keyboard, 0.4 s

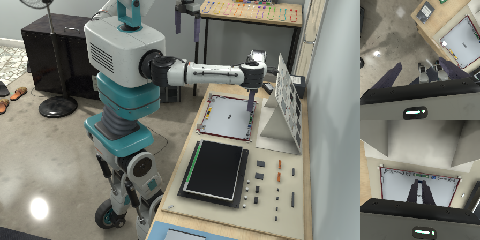R 342 922 1409, -1 100 0, -26 -1 -97, 13. L 45 690 1710, 0 100 0, 64 0 -76, 128. Base. Camera 1003, 1 58 82, 100 -1 0

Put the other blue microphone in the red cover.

R> d15 f30 w43 x3
